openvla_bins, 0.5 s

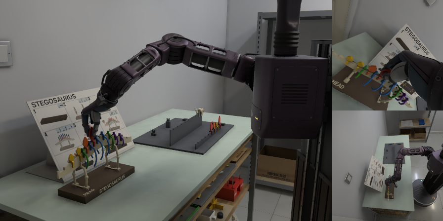R -236 71 1006, -4 97 25, -88 -15 45, 1, tips 13 32 105, 20 45 106, 5 45 106, -8 36 47, -18 35 43. Base. Camera 474, 0 -98 -22

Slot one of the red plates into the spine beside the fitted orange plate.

128 128 128 128 128 128 59 127 119 128 128 137 128 128 137 129 128 128 131 128 127 130 128 128 128
